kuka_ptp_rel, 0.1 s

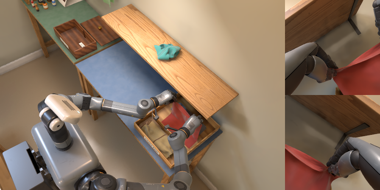R joints 66 49 -98 80 -36 -44 141, 737 -95 1029, 69 18 -70, 70 5 71, 0, tips 13 39 124, 24 48 124, 6 52 125, -13 47 121. L joints 30 28 -46 81 -45 -38 95, 719 76 1026, 71 -10 -70, -70 -1 -71, 0, tips 14 -42 123, 24 -49 125, 6 -51 126, -13 -48 121. Torso joints 759. Base. Camera 42 -456 2259, 36 44 -82, 82 -57 5

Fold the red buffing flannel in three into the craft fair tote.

R: PTP_REL {A1 -0.21, A2 0.75, A3 -0.49, A4 1.84, A5 0.90, A6 -0.63, A7 -1.17}
L: PTP_REL {A1 -0.77, A2 0.31, A3 -0.71, A4 1.62, A5 0.89, A6 -1.78, A7 -0.96}
